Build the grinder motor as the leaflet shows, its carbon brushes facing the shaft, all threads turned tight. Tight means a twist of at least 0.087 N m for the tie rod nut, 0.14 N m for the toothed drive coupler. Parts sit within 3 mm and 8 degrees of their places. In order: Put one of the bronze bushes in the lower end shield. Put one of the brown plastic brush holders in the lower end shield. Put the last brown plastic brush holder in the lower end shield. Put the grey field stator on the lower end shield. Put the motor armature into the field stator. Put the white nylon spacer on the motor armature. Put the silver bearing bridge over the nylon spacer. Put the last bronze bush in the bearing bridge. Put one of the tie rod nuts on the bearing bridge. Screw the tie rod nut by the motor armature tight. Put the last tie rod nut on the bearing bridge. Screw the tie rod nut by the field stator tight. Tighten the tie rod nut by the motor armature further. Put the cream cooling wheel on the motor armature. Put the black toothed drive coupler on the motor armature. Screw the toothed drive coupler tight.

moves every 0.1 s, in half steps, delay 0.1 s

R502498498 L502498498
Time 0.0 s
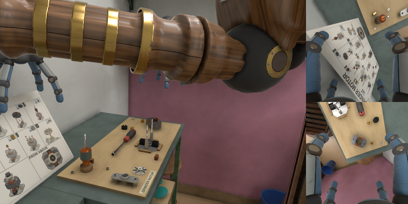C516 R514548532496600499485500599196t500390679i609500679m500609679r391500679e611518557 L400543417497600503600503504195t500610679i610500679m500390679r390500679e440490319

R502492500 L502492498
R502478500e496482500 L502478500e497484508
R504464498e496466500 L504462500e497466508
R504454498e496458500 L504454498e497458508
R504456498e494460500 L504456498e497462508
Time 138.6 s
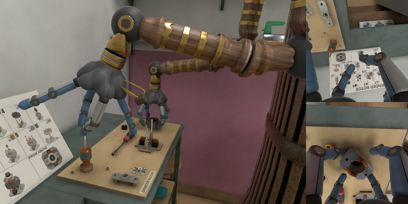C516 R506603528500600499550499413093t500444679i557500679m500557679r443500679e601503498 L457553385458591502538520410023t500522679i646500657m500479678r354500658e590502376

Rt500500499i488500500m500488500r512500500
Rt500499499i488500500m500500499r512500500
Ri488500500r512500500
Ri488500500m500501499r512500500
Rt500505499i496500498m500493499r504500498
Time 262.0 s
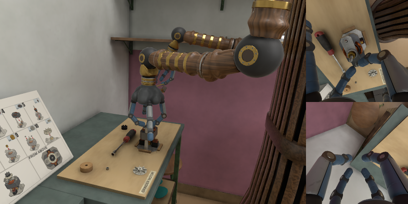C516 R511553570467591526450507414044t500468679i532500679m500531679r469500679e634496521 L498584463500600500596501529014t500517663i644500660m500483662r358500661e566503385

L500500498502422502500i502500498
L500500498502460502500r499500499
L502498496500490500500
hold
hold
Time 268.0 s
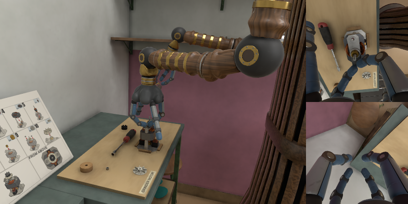C516 R511553570467591526450507414044t500468679i532500679m500531679r469500679e634496521 L498583464500600500598500518003t500512663i636500665m500489663r364500665e566503385

L500500496500584502500t500493495i496500503m500511492r503500502
L500500496498586500500i496500503m500511491r504500502
L500500496498586500500t500492494i495500503m500512490
L500500496500584500500m500513490r505500503
L500500496500584500500t500491493i497500502m500514489
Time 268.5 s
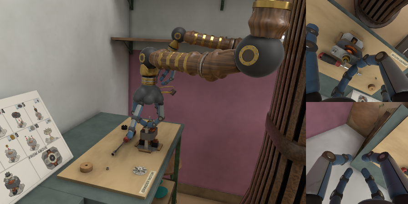C516 R511553570467591526450507414044t500468679i532500679m500531679r469500679e634496521 L498583464499600500581501441003t500512663i630500670m500489663r370500669e566503385

L500500496500584500500i497500502r504500502
L500500496498584500500t500490492i496500502m501515487r503500502
L500500496498564500500t500489491i496500502m502517486r503500502
L500500496500540500500
L500500496500522500500i498500501m504518485r503500502
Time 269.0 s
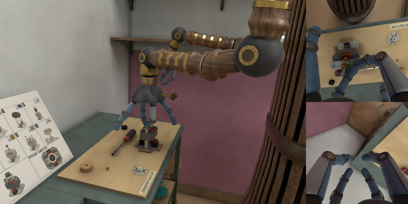C516 R511553570467591526450507414044t500468679i532500679m500531679r469500679e634496521 L498583464499600500529500404004t500512664i625500672m497488664r374500672e566503385

L500500496500514500500t500488490i497500502m504519484r503500502
Li496500502m504520484r504500502
L500500496500502500500t500487489m505520483r504500502
Li497500502m505521482r504500502
hold
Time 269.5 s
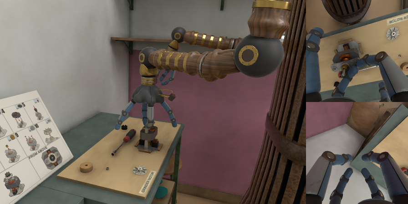C516 R511553570467591526450507414044t500468679i532500679m500531679r469500679e634496521 L497583464500600500522500402004t500512664i620500675m497488664r381500675e566503385

Lt500486488i496500502m505522481r503500501
hold
Li497500501m505523480r503500501
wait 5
L502500496500494500500t500492494m503512491
L502500496500482500500t500500499m500501500
L502500498500452500500t500501500m500499500
L502500498502422500500t500502500m500498500
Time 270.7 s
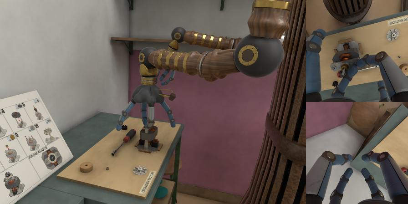C516 R511553570467591526450507414044t500468679i532500679m500531679r469500679e634496521 L497583464500600500532500405004t500512663i616500677m498488664r384500677e566503385

L502500498502408502500t500503500m500497500
L502498498500406502500t500504500i504500498m500496500r496500498
L500498498500408500500t500504500i515500492m501496500r485500492
L500498498502408500500i517500490m502497499r483500491
L500500498502408500500i516500490r484500490
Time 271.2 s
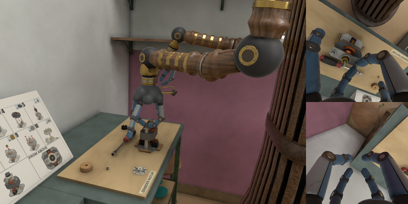C516 R511553570467591526450507414044t500468679i532500679m500531679r469500679e634496521 L497584464499600500593500463014t500517664i626500672m498484664r375500672e566503385

L502500496502408500500t500500499i514500490r486500490
L502498496500408500500i511500492r488500491
L502498498500408500500i508500494r492500493
L500498498502408500500i505500496r496500496
L502498498502428500500r498500498
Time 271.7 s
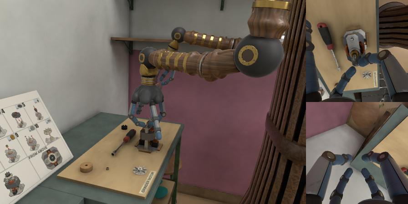C516 R511553570467591526450507414044t500468679i532500679m500531679r469500679e634496521 L498584464500600500587501549015t500517663i645500659m500483663r356500659e566503385

L502500498500466500500
hold
hold
hold
Lt500495500m500505500
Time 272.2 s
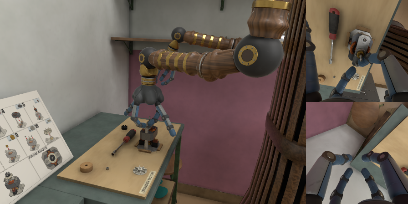C516 R511553570467591526450507414044t500468679i532500679m500531679r469500679e634496521 L498584464500600500573500568015t500517663i646500657m500483663r354500657e566503385

hold
Lt500495500m500505500
Lt500495500m500505500
Lt500498500m500505500
L500498496t500499499m500501499
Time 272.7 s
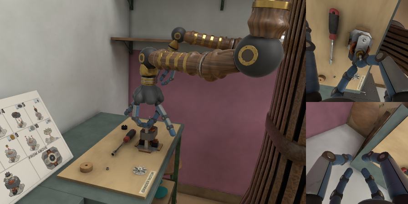C516 R511553570467591526450507414044t500468679i532500679m500531679r469500679e634496521 L498583464500600500573500568004t500512664i646500657m500488664r354500657e566503385

Lt500494495i498500502m500509492r503500503
Lt500489490i494500505m500516486r506500505
Lt500486488i491500508m500521482r508500506
Li492500507r508500506
L500500496500518502500t500485488i492500506r508500506
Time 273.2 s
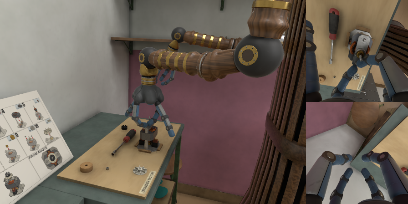C516 R511553570467591526450507414044t500468679i532500679m500531679r469500679e634496521 L498583464500600500573500568004t500512663i638500664m500488663r362500664e566503385

L500500496500554500500i492500506r508500505
L502500496500578500500r508500505
L502500496500584500500i498500501m503521482r508500505
L500500494500586500500r508500505
L500500494500586500500r508500504
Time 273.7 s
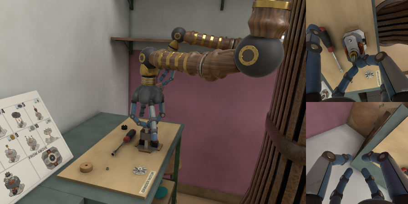C516 R511553570467591526450507414044t500468679i532500679m500531679r469500679e634496521 L498583464499600500600501508003t500511663i629500671m497489663r374500672e566503385

L500500494498586500500i497500502r508500504
L500500496498588500500i495500503r507500504
L500500496500588500500
L500500496500586500500t500485487i498500501m506522481r503500502
L500500498500586500500i498500501
